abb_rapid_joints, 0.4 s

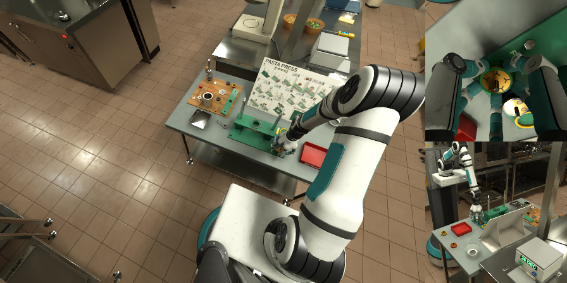R joints -3 47 111 2 22 -3, 534 33 32, 0 2 -100, 100 7 0, 42, tips 0 -29 147, 28 -9 147, 17 24 147, -17 24 146, -27 -9 147. Torso joints 722. Base. Camera 2 214 890, 43 19 -88, 41 -91 0
MoveAbsJ [-3.4,46.6,111.1,2.4,22.1,-2.9], vmax, fine, tool0;
g_MoveTo 42.3;
Set_thumb [0.0,-29.0,146.8];
Set_index [28.0,-9.4,147.2];
Set_middle [17.3,23.8,147.4];
Set_ring [-16.9,23.6,146.4];
Set_little [-27.4,-8.5,146.6];
Set_torso [722.2];
Set_base [0.0,0.0,0.0];

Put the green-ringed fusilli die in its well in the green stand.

MoveAbsJ [-3.3,46.6,111.1,2.4,22.1,-2.9], vmax, fine, tool0;
g_MoveTo 52.2;
Set_thumb [0.0,-35.1,147.0];
Set_index [34.0,-11.5,147.1];
Set_middle [21.3,29.1,147.3];
Set_ring [-20.4,28.1,146.8];
Set_little [-33.6,-10.5,147.0];
Set_base [0.2,0.1,0.0];
